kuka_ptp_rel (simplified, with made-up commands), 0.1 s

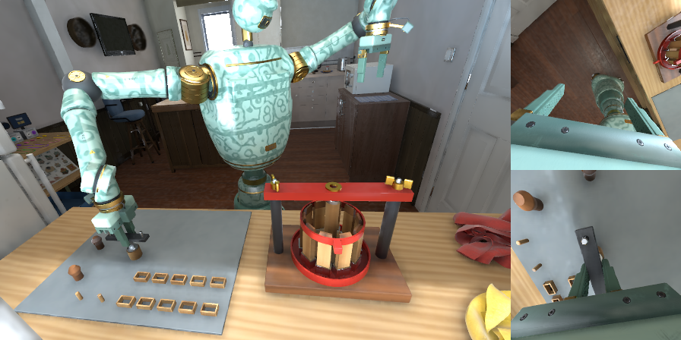R joints 63 109 -102 105 -104 54 115, 187 -591 82, -1 1 -100, -71 71 1, 23. L joints 138 53 -109 111 159 -118 95, 398 256 427, 0 0 -100, 0 -100 0, 110. Torso joints 376. Base. Camera 840 -555 543, -73 49 -47, 59 80 -9

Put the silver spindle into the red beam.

R: PTP_REL {A1 -0.12, A2 0.73, A3 0.94, A4 0.70, A5 -0.19, A6 0.97, A7 -0.29}
R: GRIP(0.8)
L: PTP_REL {A1 0.02, A2 0.11, A3 -0.01, A4 0.05, A5 0.00, A6 -0.03, A7 -0.03}
